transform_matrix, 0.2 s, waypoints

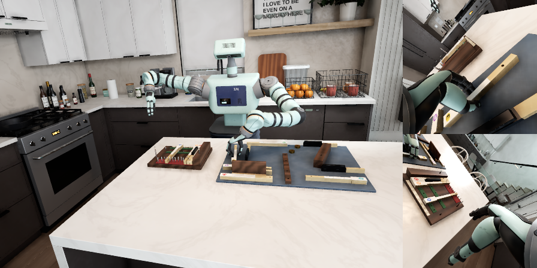R 408 -392 1121, 0 0 -100, 97 25 0, 81, tips 13 -10 103, 20 89 104, 5 90 105. L 518 86 935, 0 0 -100, -14 99 0, 18, tips 13 -24 105, 20 -55 105, 5 -55 105. Base. Camera 1667 286 1450, -90 -29 -33, -28 96 -8
right matrix: -0.252 0.968 0.000 0.408 0.968 0.252 0.000 -0.392 0.000 0.000 -1.000 1.121; gripper: 0.081; thumb: 0.013 -0.010 0.103; index: 0.020 0.089 0.104; middle: 0.005 0.090 0.105
left matrix: -0.990 -0.144 -0.004 0.518 -0.144 0.990 0.000 0.086 0.004 0.000 -1.000 0.935; gripper: 0.018; thumb: 0.013 -0.024 0.105; index: 0.020 -0.055 0.105; middle: 0.005 -0.055 0.105
base: 0.000 0.000 0.000

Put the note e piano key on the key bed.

right thumb: 0.012 -0.010 0.103; middle: 0.006 0.090 0.105
left matrix: -0.991 -0.134 -0.004 0.518 -0.134 0.991 -0.005 0.086 0.005 -0.004 -1.000 0.935; gripper: 0.004; thumb: 0.013 -0.031 0.105; index: 0.020 -0.049 0.105; middle: 0.005 -0.050 0.105
